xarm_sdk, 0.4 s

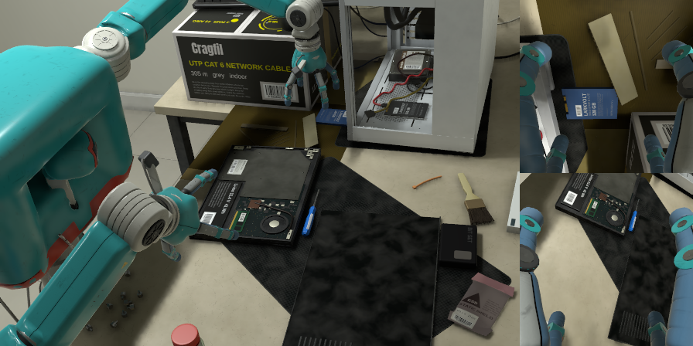R 433 -88 284, -11 75 -65, 95 -11 -29, 126, tips 0 -73 123, 72 0 123, 0 72 123, -72 0 123. L 407 567 125, -1 0 -100, -71 -71 1, 119, tips 0 67 124, 66 0 124, 0 -66 124, -66 0 124. Camera 906 -751 936, -37 72 -59, 92 36 -14
right.set_servo_cartesian([433.5, -88.2, 283.7, -156.3, -44.8, 66.2])
right.set_gripper_position(850)
right.move_thumb(0.0, -72.5, 123.2)
right.move_index(72.4, 0.0, 123.3)
right.move_middle(0.0, 72.4, 123.3)
right.move_ring(-72.4, 0.0, 123.3)
left.set_servo_cartesian([407.4, 566.7, 124.5, 179.7, 0.3, -44.9])
left.set_gripper_position(802)
left.move_thumb(0.0, 66.5, 123.8)
left.move_index(65.7, 0.0, 123.8)
left.move_middle(0.0, -65.9, 123.9)
left.move_ring(-65.7, 0.0, 123.8)

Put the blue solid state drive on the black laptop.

right.set_servo_cartesian([433.4, -88.1, 283.8, -156.3, -44.8, 66.2])
left.set_servo_cartesian([424.5, 629.7, 83.0, 179.9, 0.4, -44.9])
left.set_gripper_position(782)
left.move_thumb(0.0, 65.9, 123.5)
left.move_index(65.8, 0.0, 123.4)
left.move_middle(0.0, -66.0, 123.5)
left.move_ring(-65.8, 0.0, 123.4)
